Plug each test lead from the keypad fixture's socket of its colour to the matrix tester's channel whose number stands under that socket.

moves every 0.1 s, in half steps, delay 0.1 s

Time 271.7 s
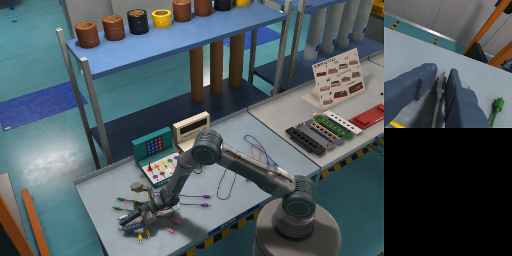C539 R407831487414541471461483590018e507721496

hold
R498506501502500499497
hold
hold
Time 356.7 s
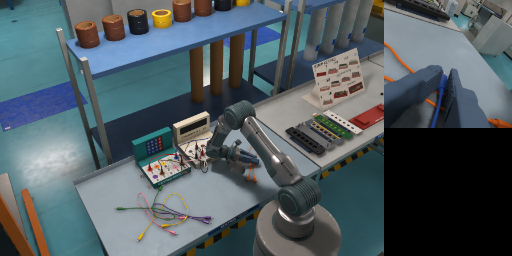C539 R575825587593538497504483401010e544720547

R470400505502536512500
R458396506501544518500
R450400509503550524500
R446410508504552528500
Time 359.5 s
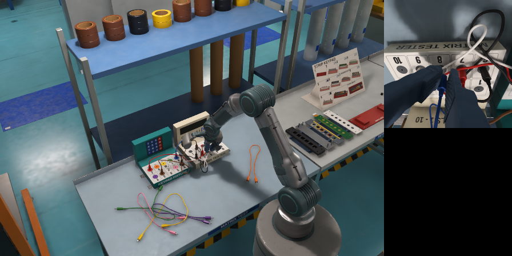C539 R507818598489594533403496477010e555688525

hold
hold
R502504499499500502500
R502510499
R503508503
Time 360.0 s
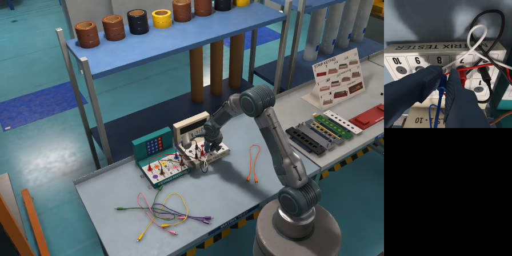C539 R507819598488594532403495477010e555689526

R504502507
R505498509
R505498509
hold
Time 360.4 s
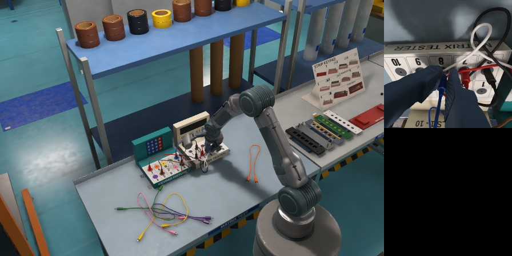C539 R508820600487594532403495477010e555690527

hold
R501500498
hold
R502502499
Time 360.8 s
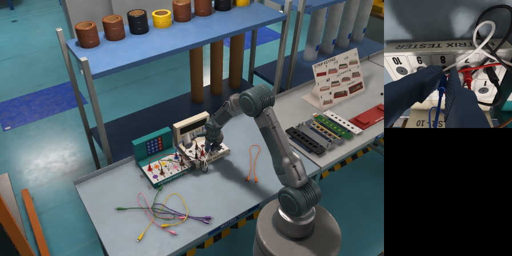C539 R508821600487594532403495477010e555690528

R502504499
R501506498
R501506498
hold
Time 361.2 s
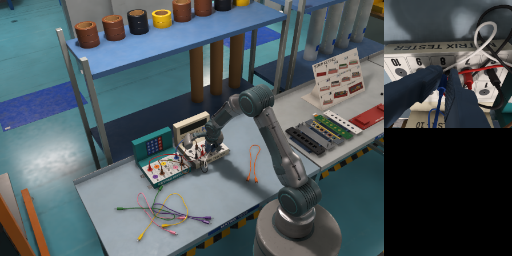C539 R508822600487594532403495477010e555691528

hold
hold
R501510498
R501518498
R501516498
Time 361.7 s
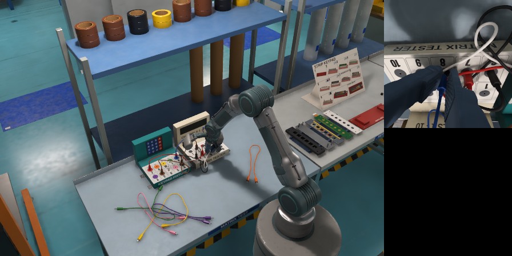C539 R508823600487594532403495477010e554692529

R501510498498500501510
R501504498498500501505
R502498499498500499500
R502494499488502493500
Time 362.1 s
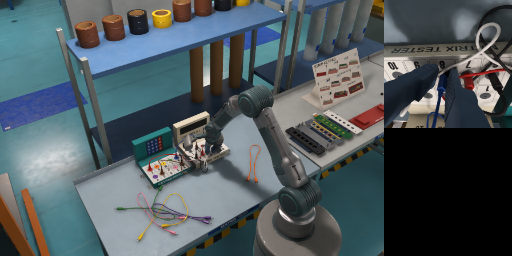C539 R508823600487594532403495477015e554692529

R502494499474502489500
R502492499467502487500
R503494497467502487500
R503494495481500491500
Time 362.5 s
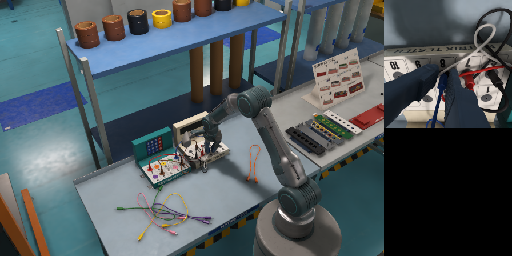C539 R508823601495599514402498479016e553696534

R503496495493500496500
hold
R502498499500500500484
R502498499
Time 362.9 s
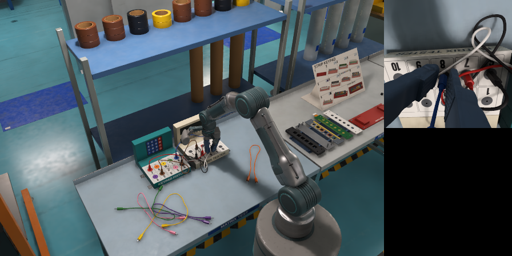C539 R508822600498600508402500479016e552697535

hold
hold
R502500499
R502510499
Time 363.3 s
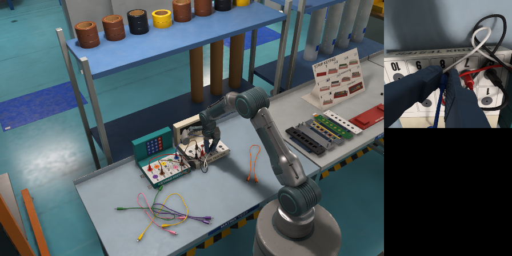C539 R508822600498600508402500479010e552697535

R502522499
R502532499
R502538499
R502540499
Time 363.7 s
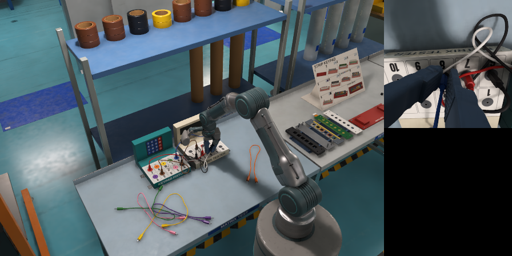C539 R508823600497600509402499479010e552698536

R503536497
R503522497
R503508497
R503506497
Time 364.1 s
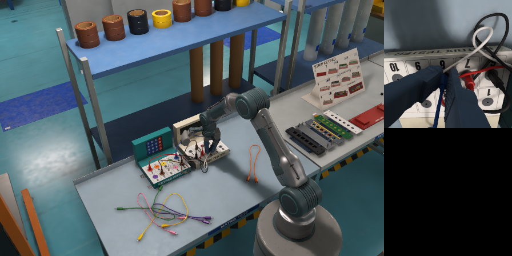C539 R508823600498600510402500479010e552698535

R501504498
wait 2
R502502499
R502498499500500500510
R502498499500500500507
hold
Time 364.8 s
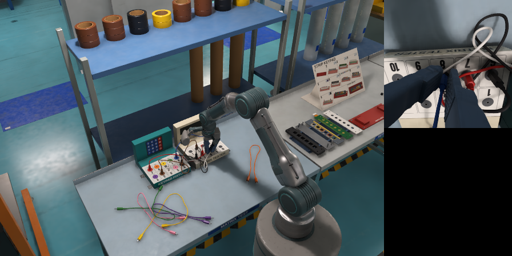C539 R508823600498600509402500479010e552698535

hold
hold
R501496498
R499492498
R499478498
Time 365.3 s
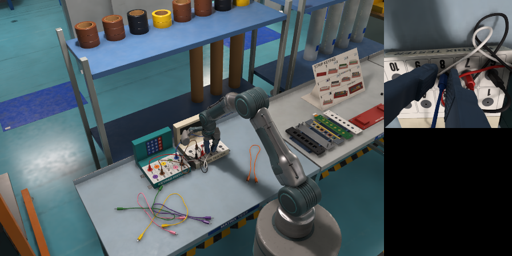C539 R508823600498600509402500479017e552698535

R499460498
R498432494498502501500
R492412488494502500515
R478410461481502499500
